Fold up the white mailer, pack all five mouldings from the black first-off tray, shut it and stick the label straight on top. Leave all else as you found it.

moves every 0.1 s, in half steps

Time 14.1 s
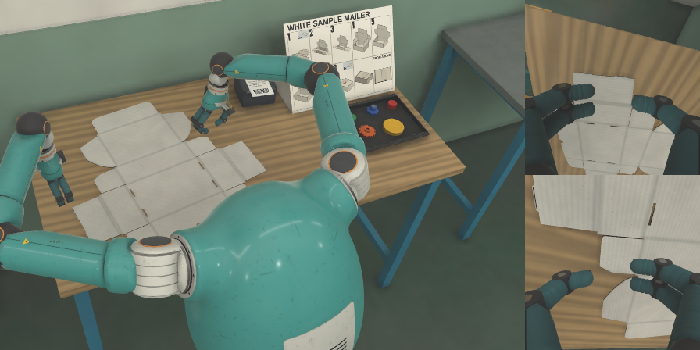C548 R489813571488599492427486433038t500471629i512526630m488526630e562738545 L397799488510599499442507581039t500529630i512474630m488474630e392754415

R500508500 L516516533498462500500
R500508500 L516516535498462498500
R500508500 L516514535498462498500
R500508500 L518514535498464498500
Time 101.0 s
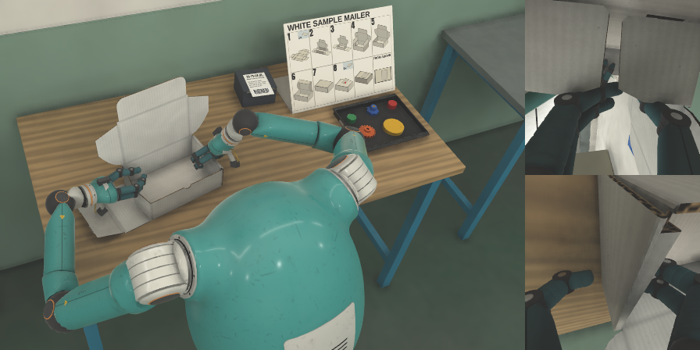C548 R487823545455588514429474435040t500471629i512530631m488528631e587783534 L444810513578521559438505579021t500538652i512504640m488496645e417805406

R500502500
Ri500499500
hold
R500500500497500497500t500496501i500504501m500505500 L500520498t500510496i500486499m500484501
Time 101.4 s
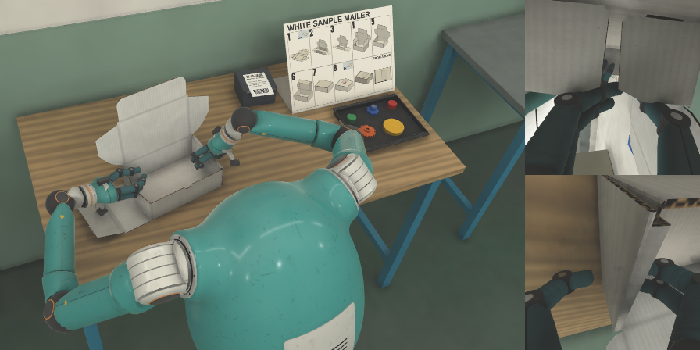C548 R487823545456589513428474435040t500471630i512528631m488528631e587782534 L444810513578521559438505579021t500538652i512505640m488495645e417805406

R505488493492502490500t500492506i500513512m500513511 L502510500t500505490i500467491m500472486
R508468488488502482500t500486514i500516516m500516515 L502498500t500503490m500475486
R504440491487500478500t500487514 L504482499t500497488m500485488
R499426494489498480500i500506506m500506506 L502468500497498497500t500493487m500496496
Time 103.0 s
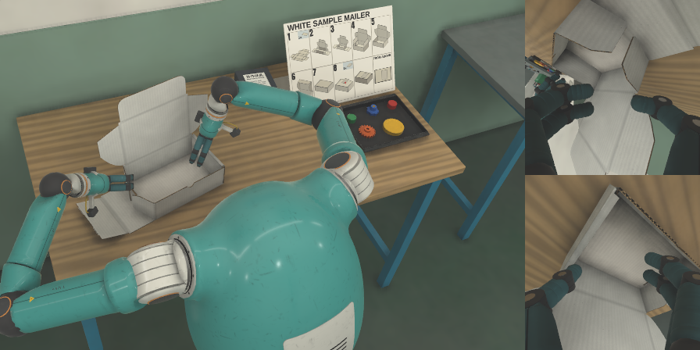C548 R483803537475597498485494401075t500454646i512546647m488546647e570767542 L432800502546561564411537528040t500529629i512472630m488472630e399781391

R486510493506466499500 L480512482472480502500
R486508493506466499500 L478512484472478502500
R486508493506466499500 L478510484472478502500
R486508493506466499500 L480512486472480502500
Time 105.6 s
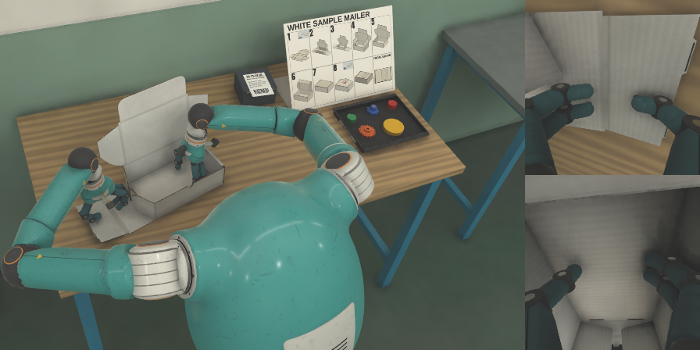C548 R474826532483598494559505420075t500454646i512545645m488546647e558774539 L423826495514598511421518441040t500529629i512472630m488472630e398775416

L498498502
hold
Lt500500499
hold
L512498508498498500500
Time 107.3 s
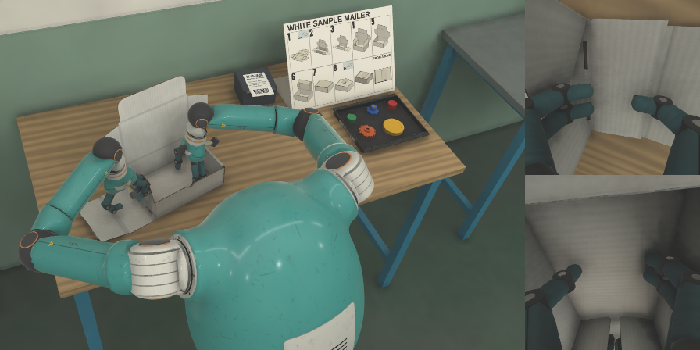C548 R474826532483598494559505420075t500454646i512546647m488546647e558773539 L435825503514599510423517439040t500529629i512472630m488472630e402777426

L429482446
L426478443503500497500
L433476449506500490500
L449482462511500483500
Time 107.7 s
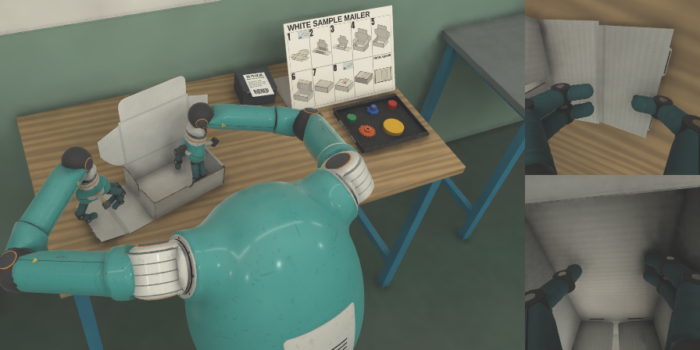C548 R474826532483598494559505420075t500454646i512545647m488546647e558773539 L420820491517598513423521439040t500529629i512472630m488472630e396772410

Ri500501501 L461492474517500476500
L473510481519498475500
L483534489516498480500
L490538494510500488500
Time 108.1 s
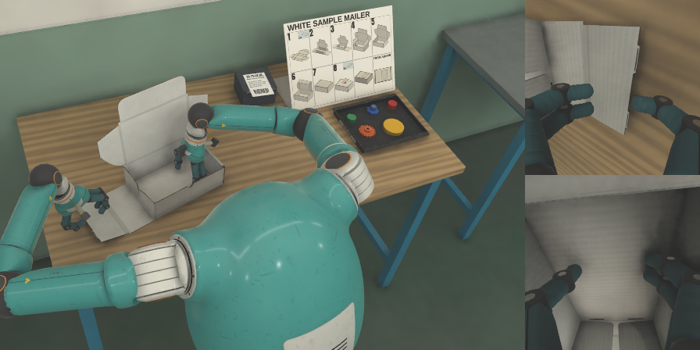C548 R474826532483598494559505420075t500454646i512546646m488546647e558773539 L414822486532591525429541443040t500529629i512472630m488472630e395773397

L498522498505500495500
hold
hold
hold
hold
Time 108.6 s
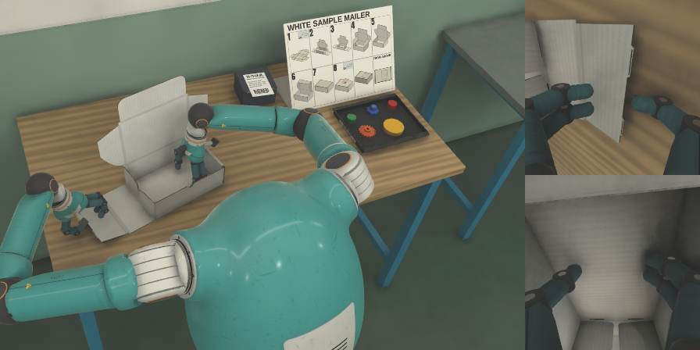C548 R474826532483598494559505420075t500454646i512546646m488546647e558773539 L414825486534590527430544444040t500529629i512472630m488472630e396775395

Ri500501503
L500502502
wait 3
L505512505492500508500
Ri500501502 L512520510485500518500
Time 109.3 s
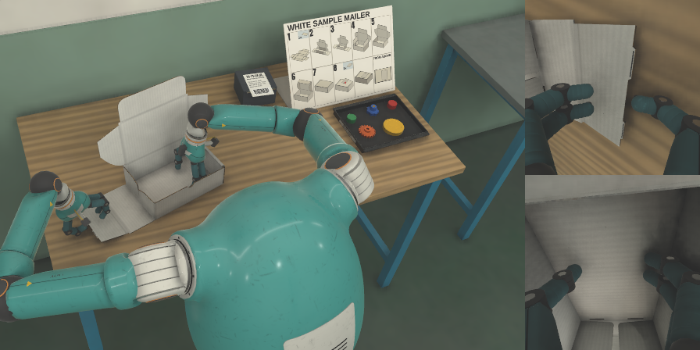C548 R474826532483598494559505420075t500454646i512546647m488546647e558773539 L415826487530592524428539442040t500529629i512472630m488472630e396775397

L518516515
L520504518
L523494520507500492500
L521486520513500483500
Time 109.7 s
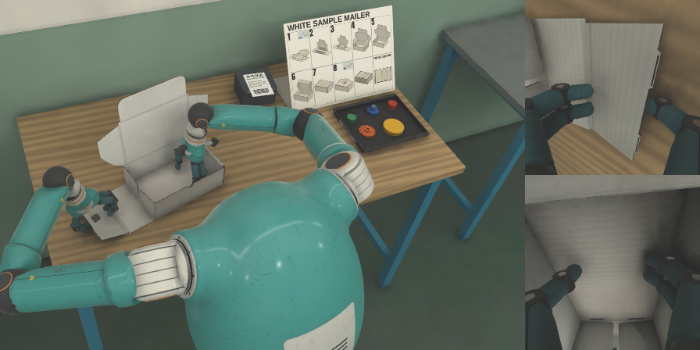C548 R474826532483598494559505420075t500454646i512546647m488546647e558773539 L420826490531592525428539442040t500529629i512472630m488472630e396776401

L516474515514500480500
L510462510511500485500
L513450512502500500500
L518440518490500512500
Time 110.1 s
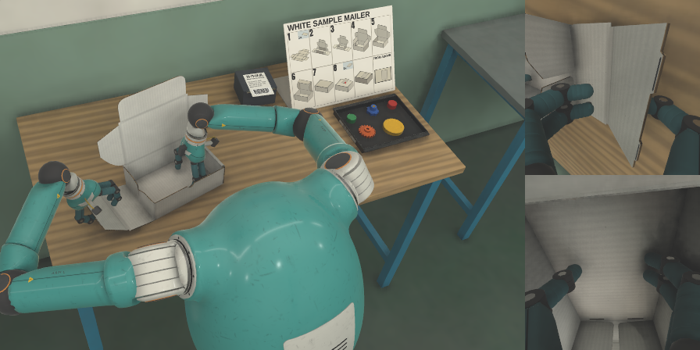C548 R474826532483598494559505420075t500454646i512546647m488546647e558773539 L423817493535589529431546444041t500530629i512472630m488472630e396775401

L526432527485502518500t500499500
Ri500501501 L536432533485500518500
L550436542487500515500t500499500
L558440551487500513500
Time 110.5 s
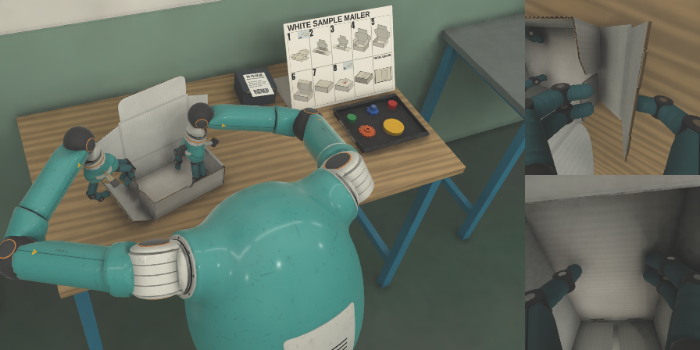C548 R474826532483598494559505420075t500454646i512546646m488546647e558773539 L432803500524595519426531441041t500530630i512472630m488472630e396768417

Ri500501502 L565452555490500510500
L568466557494500510500t500498500
L565480553
L558490549498500500500
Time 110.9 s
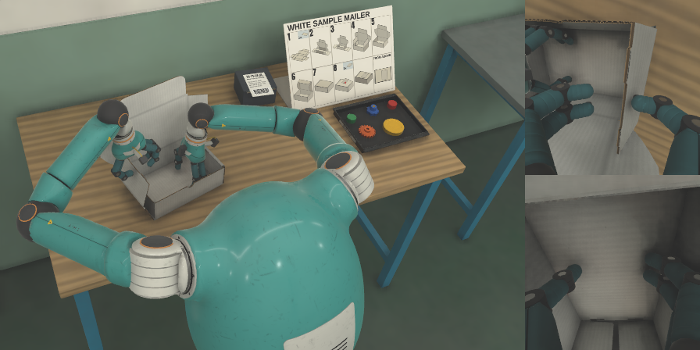C548 R474826532483598494559505420075t500454646i512546646m488546647e558773539 L446796511519597515424524439040t500529630i512472630m488472630e402764438

L547500539500500498500
L530504526503500495500
L483500489513500485500
L436496453521500475500
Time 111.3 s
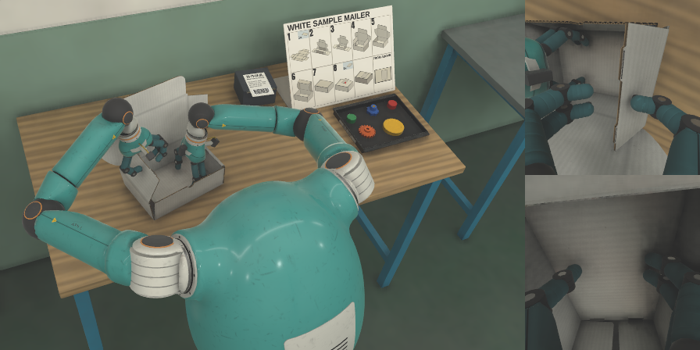C548 R474826532483598494559505419075t500454646i512546646m488546647e558773539 L448795513526594521426533441039t500528630i512472630m488472630e404765440

Ri500501503 L416502435523500472500
L416512435519500475500
L426520443516500478500
L436522453513500483500t500501500
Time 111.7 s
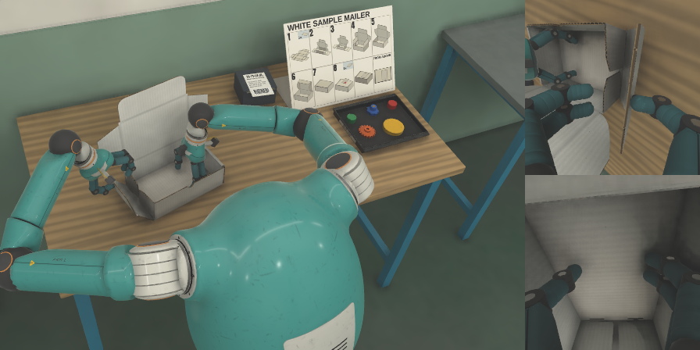C548 R474826532483598494559505420075t500454646i512546647m488546647e558773539 L431798499542584533434554447039t500528630i512472630m488472630e395770412

L461514474
Ri500501502
hold
hold
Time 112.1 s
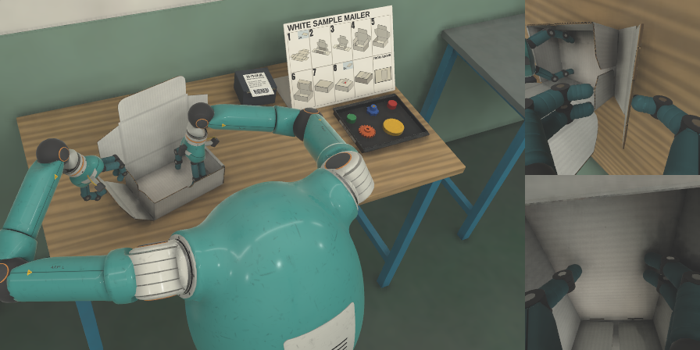C548 R474826532483598494559505420075t500454646i512546647m488546647e558773539 L428798497544583535435556448040t500529630i512472630m488472630e395771405

L493484495502500498500t500504500i500496501m500496501
L481468488t500507504i500492505m500492505
L468480476503500495500i500493505m500493505
L458502468505500493500
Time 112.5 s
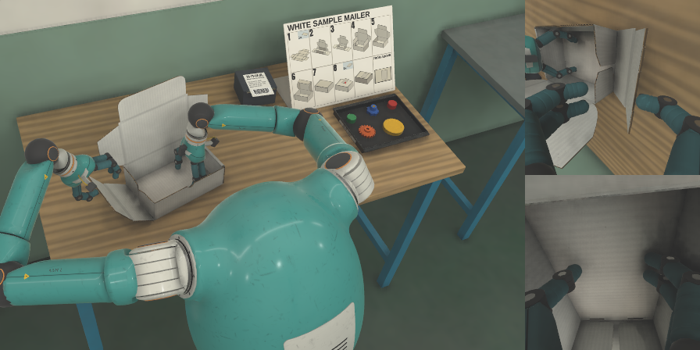C548 R474826532483598494559505420075t500454646i512546647m488546647e558773539 L423794493546581536437559449053t500536633i512465635m488465635e394769402

L451512464505500493500
L451516464503500495500e504508454
L458542468503500495500
L468566476505500493500
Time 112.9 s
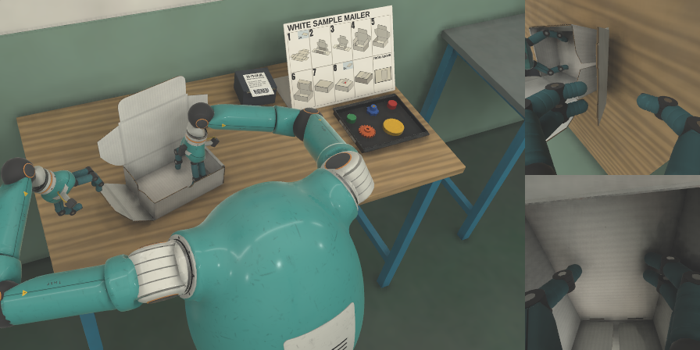C548 R474826532483598494559505420075t500454646i512546647m488546647e558773539 L414801485550578539439563451055t500536634i512464635m488464635e395771391

L488564492
L506546507
Ri500501501 L508524510
L503510505
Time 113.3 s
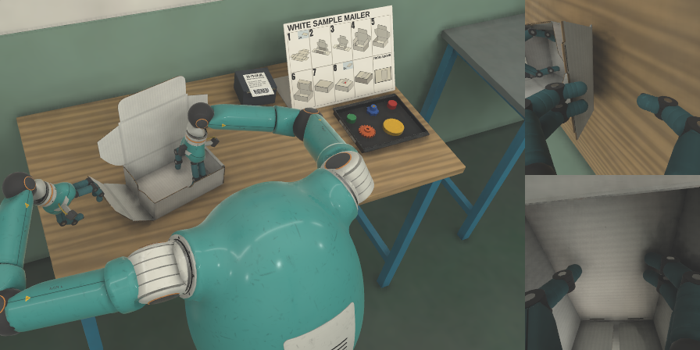C548 R474826532483598494559505420075t500454646i512546646m488546647e558773539 L414809486551576540440564452055t500536634i512464635m488464635e397776389

hold
R502522500
Ri500501502 L501500506500500502500
L515496530502500508500
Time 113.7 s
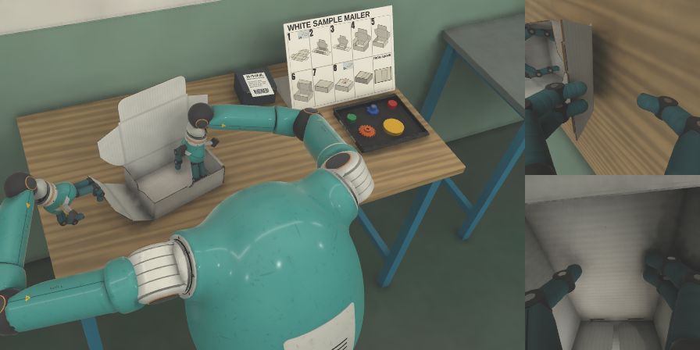C548 R474826532483598494559505420075t500454646i512546646m488546647e558773539 L415809487549577540439564452055t500536634i512464635m488464635e397776390

L531492555503500512500
L546486559499500513500
L555478553495500513500
L561476552493500514500
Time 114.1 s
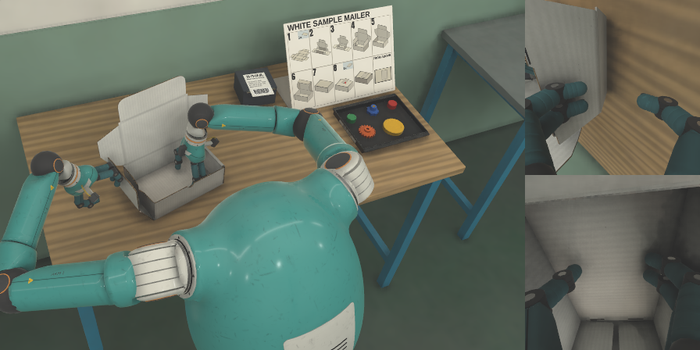C548 R474826532483598494559505420075t500454646i512546646m488546647e558773539 L425805499541582539433557451055t500536634i512464635m488465635e396775401

Ri500501503 L565480553491498514500
L565488553489498515500
L563498552489500515500
L556508547487498517500
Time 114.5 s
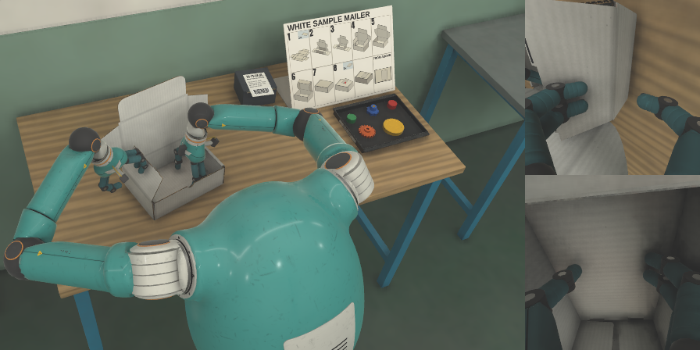C548 R474826532483598494559505420075t500454646i512546647m488546647e558773539 L439804510531589532428545447054t500536634i512465635m488465635e398773420

L547514539487498517500
Ri500500502 L533520528489498517500
L518524515491500516500i500497501
L508526507491500516500
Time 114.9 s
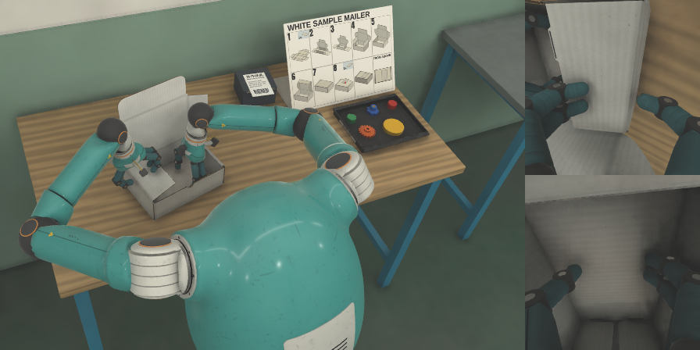C548 R474826532483598494559505420075t500454646i512546647m488546647e558773539 L445808514519595525424531443054t500536634i512466634m488465635e403772433

L505528505493498514500
L503530503496498511500i500496501
L498532500498500511500
L495528497498500509500i500497501
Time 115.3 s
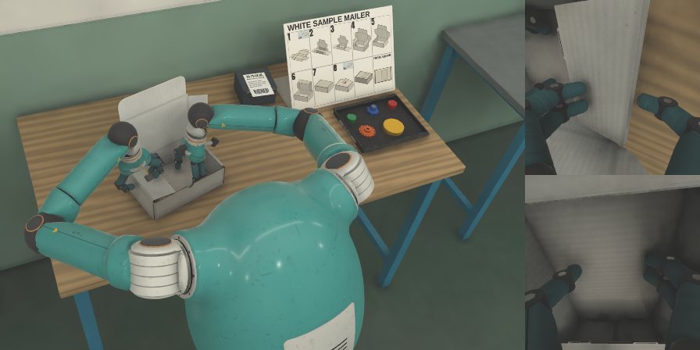C548 R474826532483598494559505420075t500454646i512546647m488546647e558773539 L445814514511597523422523441055t500536634i512463635m488465635e404773436

L493524497497498507500
Li500500501
L496506501
Li500501501
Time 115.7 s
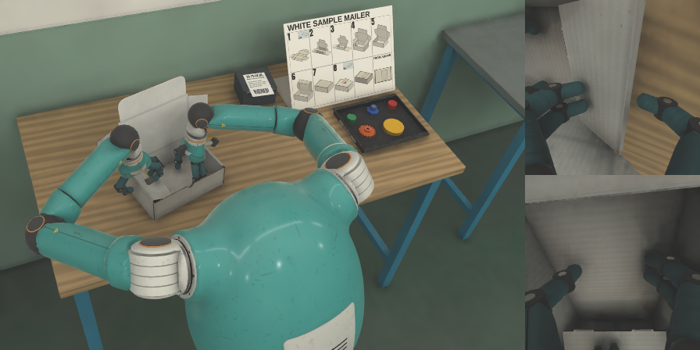C548 R474826532483598494559505420075t500454646i512546647m488546647e558773539 L444816514509597522422521441056t500536634i512462636m488465635e405774436

Li500502501
hold
Ri500500501 L498504500t500498498m500504495
L498512500498500502500t500496496m500505495
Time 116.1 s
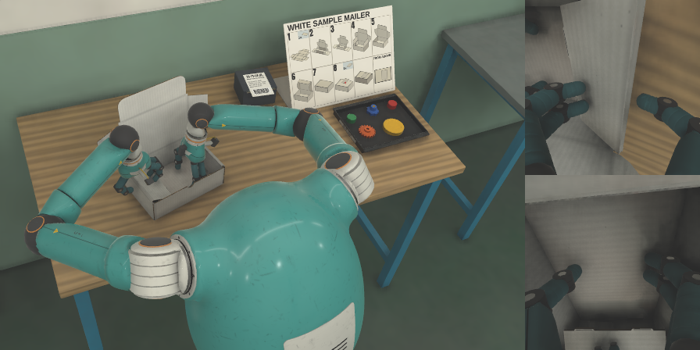C548 R474826532483598494559505420075t500454646i512546646m488546647e558773539 L444816514509597522422520441053t500535633i512463636m488467633e405774436

L496524499t500496496i500501500m500505496
L495534497497500503500m500504499
L493538497497500505500m500502500
L495534497495500505500t500499500m500500501
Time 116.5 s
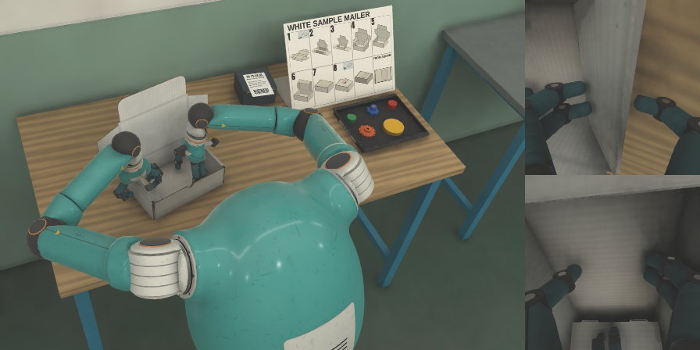C548 R474826532483598494559505420075t500454646i512546646m488546647e558773539 L443823513506598520422517440048t500532629i512463636m488470631e405776435

Ri500500502 L498528498493500508500t500498500m500499500
L498522500493498508500
Ri500500503 L496518501495498507500t500498500m500501500
L496516499495500505500t500493500m500501500
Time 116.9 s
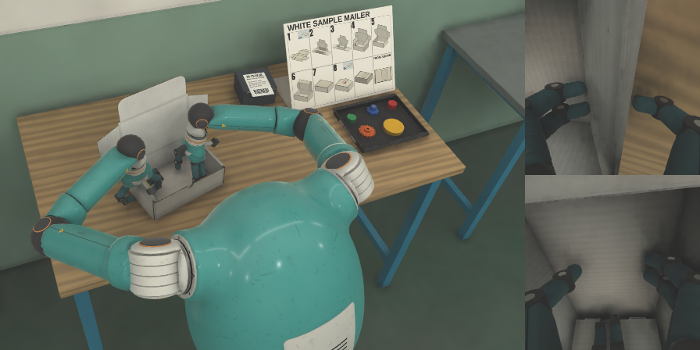C548 R474826532483598494559505420075t500454646i512546646m488546647e558773539 L442827513501599516421510439047t500530629i512463636m488468630e407777437

L498514500497500505500t500493500m500501500
L498512500t500494500m500500501
L498510498t500496500m500500501
L496506499m500501500
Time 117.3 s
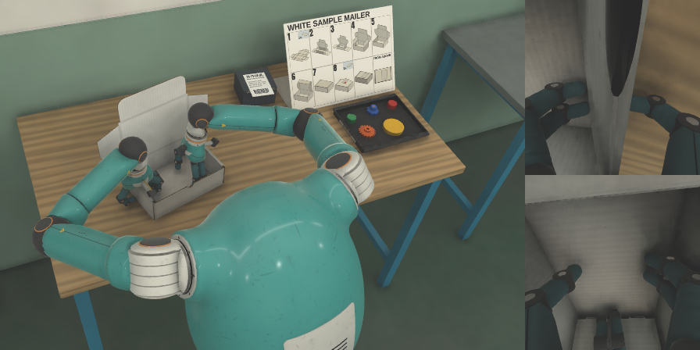C548 R474826532483598494559505420075t500454646i512546647m488546647e558773539 L442829512499599515421509439040t500522629i512463636m488468631e407777437

Lm500500499
L496504499t500501499i500504499m500503499
Lt500496497i500510498m500508498
Ri500501502 L496502499t500491494i500515496m500513496
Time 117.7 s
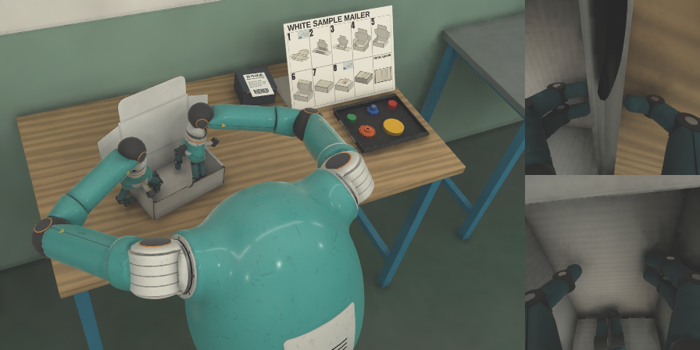C548 R474826532483598494559505420075t500454646i512546647m488546647e558773539 L442829512499599515421509439034t500520627i512468635m488470630e407777437

Lt500489495i500514497m500513496
L496502499i500510496m500511496
L496500499i500508496
L496500499t500493498i500510492m500511496
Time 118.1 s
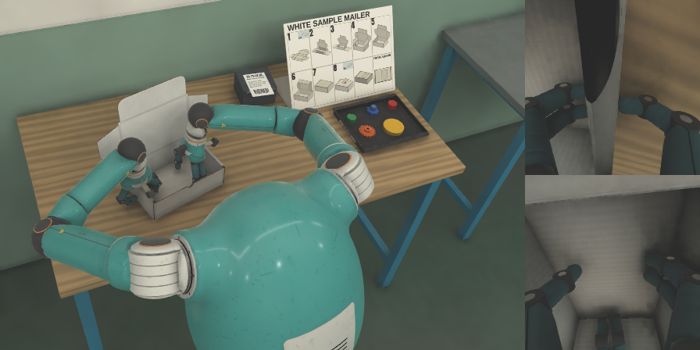C548 R474826532483598494559505420075t500454646i512546647m488546647e558773539 L441829512499599515421508439022t500513624i512474633m488475629e407778437

L496500499t500492498i500511492m500512496
Lt500492498m500512496
Lt500492498i500508496m500512496
L498500500500500498500i500508497m500512495
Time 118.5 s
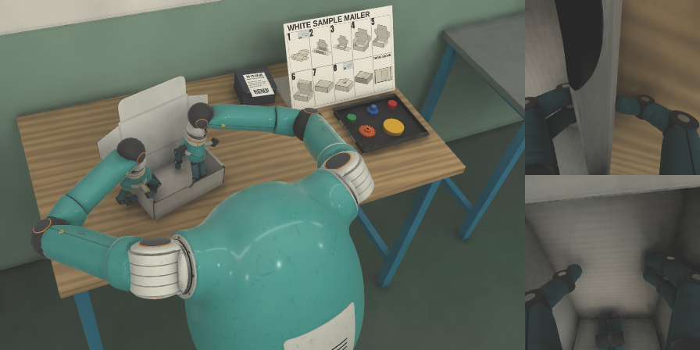C548 R474826532483598494559505420075t500454646i512546647m488546647e558773539 L441829511499599515421508439016t500511625i512477630m488478630e407777437

Lt500492497
L500500502i500508497m500513494
Lt500492497
hold
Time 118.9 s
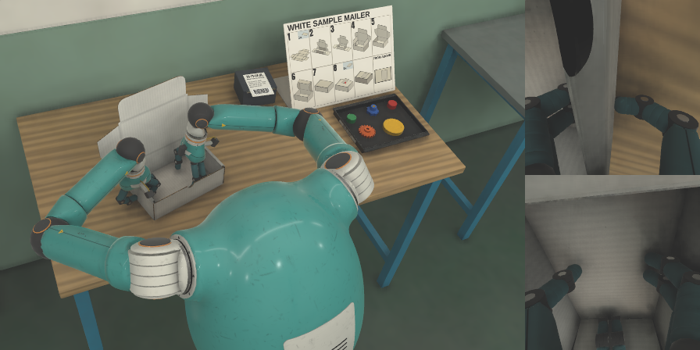C548 R474826532483598494559505420075t500454646i512546647m488546647e558773539 L441829511499599514421508439015t500510625i512478630m488479631e407777437

L500500502
L498498500t500491496i500508498m500513493
L498496500
Lt500491495m500514492
Ri500500501 L498498500
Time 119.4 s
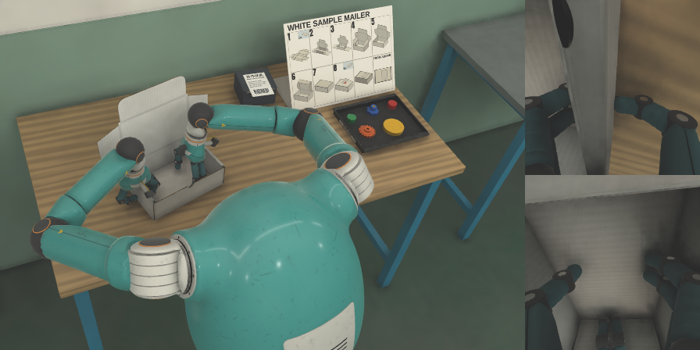C548 R474826532483598494559505420075t500454646i512546647m488546647e558773539 L441829511499599514421508439013t500509626i512479631m488480631e407777436

Lt500490494i500508497m500515492
hold
Ri500500502
hold
L498496502t500492496i500505499m500513493
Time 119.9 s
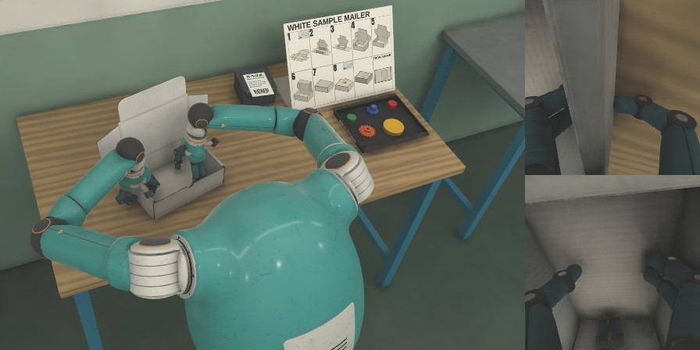C548 R474826532483598494559505420075t500454646i512546646m488546647e558773539 L441829511499599514421508439012t500509626i512479631m488480631e407777436

L498494502t500493496i500504499m500512493
Lt500494497i500503499m500511493
Li500503499
Lt500495496i500502499
Lt500495496m500510494
Ri500500503
Lt500491493i500506497m500514491
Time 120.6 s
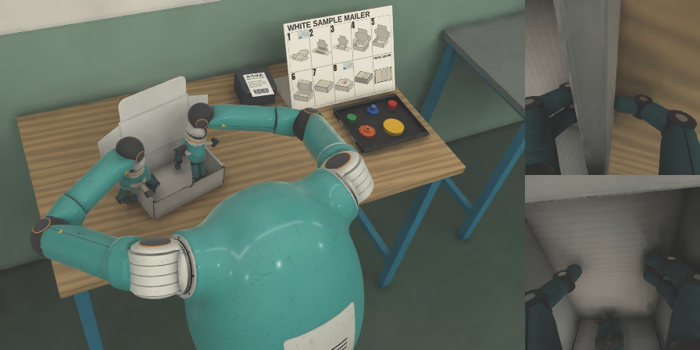C548 R474826532483598494559505420075t500454646i512546646m488546647e558773539 L441828511499599515421508439013t500509627i512479632m488480631e407777436

L498500500t500489492i500508497m500515491
Ri500500503 Lt500488491m500516490
L500498500
Li500507498
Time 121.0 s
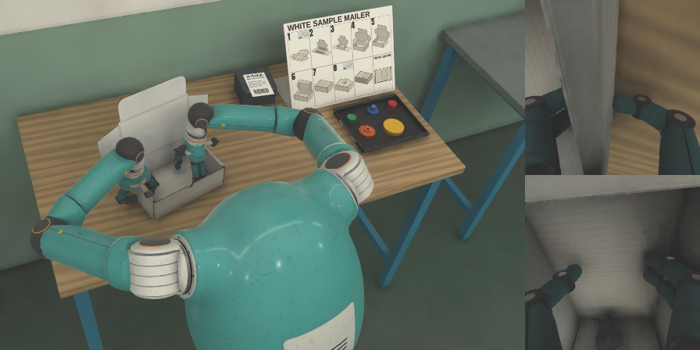C548 R474826532483598494559505420075t500454646i512546647m488546647e558773539 L440829511499599514421508439010t500508626i512480632m488481630e407777436

Lt500489492m500516490
Ri500500502
hold
Li500505499m500515491
Ri500499501 L500500502t500491494i500503500m500513492
L500502502i500502499m500512492
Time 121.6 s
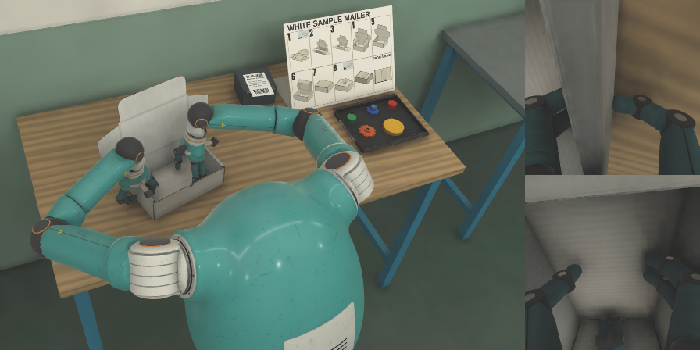C548 R474826532483598494559505420075t500454646i512546647m488546647e558773539 L440829511499599514421508439009t500508626i512481633m488482630e407777436

Lt500492495m500512493
Lt500493495m500511493
Ri500500502
Li500502499
hold
Lt500488491i500507497m500515490
Lm500516490
hold
